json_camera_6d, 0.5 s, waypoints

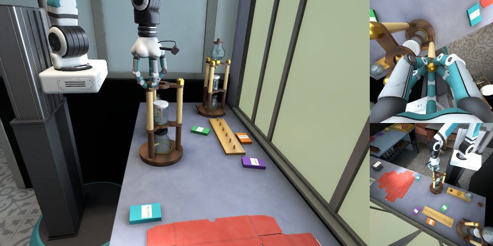R -123 -139 733, -4 90 44, -97 7 -23, 22, tips 0 -19 146, 18 -6 146, 11 16 146, -11 15 146, -17 -6 146. Base. Camera 531, 4 -90 -43
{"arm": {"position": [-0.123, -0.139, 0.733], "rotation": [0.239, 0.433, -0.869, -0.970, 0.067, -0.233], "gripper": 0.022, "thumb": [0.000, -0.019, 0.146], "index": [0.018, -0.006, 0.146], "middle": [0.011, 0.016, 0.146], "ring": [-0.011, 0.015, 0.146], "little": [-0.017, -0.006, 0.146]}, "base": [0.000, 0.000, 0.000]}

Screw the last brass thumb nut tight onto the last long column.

{"arm": {"position": [-0.123, -0.139, 0.733], "rotation": [0.058, 0.437, -0.897, -0.997, -0.015, -0.071], "gripper": 0.007, "thumb": [0.000, -0.001, 0.135], "index": [-0.006, 0.002, 0.130], "middle": [-0.005, -0.007, 0.129], "ring": [0.004, -0.005, 0.130], "little": [0.008, 0.002, 0.129]}, "base": [0.000, 0.000, 0.000]}
